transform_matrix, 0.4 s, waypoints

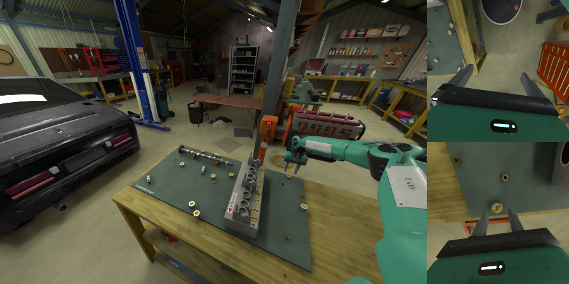R 633 -648 75, 0 0 -100, 60 80 1, 45. L 379 295 573, -1 0 -100, -57 82 1, 110. Base. Head -16 32. Camera 141 -25 676, 82 -23 -53, -27 -96 0
right matrix: -0.797 0.604 0.002 0.633 0.604 0.797 0.005 -0.648 0.001 0.005 -1.000 0.075; gripper: 0.045
left matrix: -0.824 -0.566 -0.007 0.379 -0.566 0.824 0.001 0.295 0.005 0.005 -1.000 0.573; gripper: 0.110
base: 0.000 0.000 0.000
head: -0.274 0.551

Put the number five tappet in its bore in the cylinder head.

right matrix: -0.798 0.603 0.004 0.629 0.603 0.798 0.004 -0.647 0.000 0.006 -1.000 0.040
left matrix: -0.825 -0.566 -0.007 0.378 -0.566 0.825 0.001 0.296 0.005 0.005 -1.000 0.573
